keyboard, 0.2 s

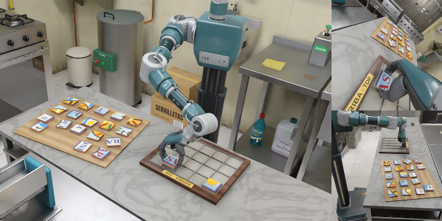R 77 849 1046, -1 100 -1, -82 0 57, 49, tips 15 15 124, 23 80 125, 6 79 125, -10 43 56, -22 42 51. Base. Camera 897, 3 52 85, 100 -6 0

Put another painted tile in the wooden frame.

> d1 f2 x15
